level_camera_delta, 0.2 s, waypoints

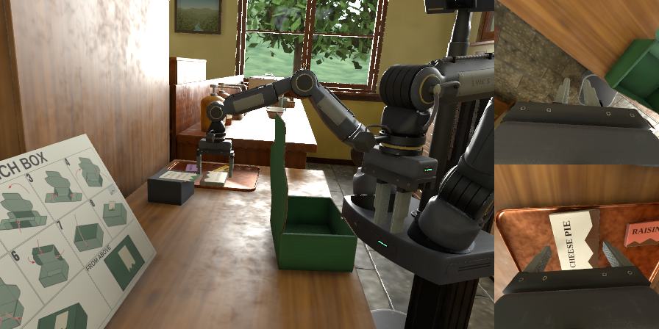R -97 381 1279, 1 100 0, -100 1 5, 102. L 253 242 577, 1 100 0, -43 0 90, 26. Base. Camera 419, 1 26 97, 100 -5 0

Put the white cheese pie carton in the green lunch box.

R500519499499499501500 L501500500 B500500500
